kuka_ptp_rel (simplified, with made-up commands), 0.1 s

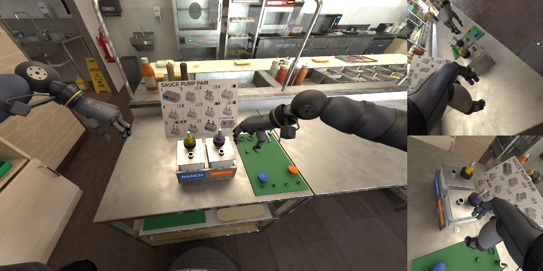R joints 98 58 -94 118 96 -53 0, 473 -135 186, -1 2 -100, 51 86 1, 50, tips 15 14 124, 24 79 126, 6 79 125, -10 41 66, -22 40 59. L joints 98 76 -85 102 126 -82 -57, 441 322 232, -1 0 -100, -10 100 0, 44, tips 15 -17 124, 23 -76 126, 6 -77 125, -10 -40 66, -21 -39 59. Torso joints 647. Base. Camera 132 4 561, 71 4 -71, 5 -100 0

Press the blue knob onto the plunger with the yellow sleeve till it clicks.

R: PTP_REL {A1 -1.59, A2 3.13, A3 -0.89, A4 1.69, A5 -2.40, A6 1.22, A7 0.44}
R: GRIP(50.1)
L: PTP_REL {A1 0.01, A2 -0.07, A3 0.00, A4 -0.04, A5 -0.01, A6 -0.01, A7 0.04}
L: GRIP(44.1)
